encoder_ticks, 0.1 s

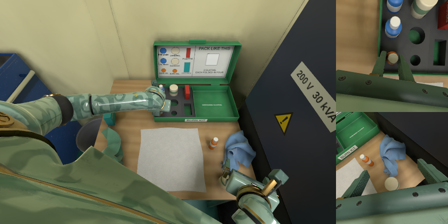R joints -15 13 -38 135 -5 -88 64, 336 -121 158, 74 -1 -67, -1 -100 0, 110. L joints 33 44 -58 99 45 -85 98, 480 283 67, 45 16 -88, 35 -94 0, 27. Torso joints 415. Base. Head 29 54. Camera 105 35 662, 51 28 -81, 48 -88 0
1880,2201,1614,3582,1986,1045,2781,110,2429,2545,1384,3180,2563,1078,3168,27,415,0,0,2048,2374,2666

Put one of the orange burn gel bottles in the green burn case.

1880,2201,1614,3583,1986,1044,2781,110,2428,2545,1383,3177,2560,1081,3168,38,415,0,0,2048,2373,2667
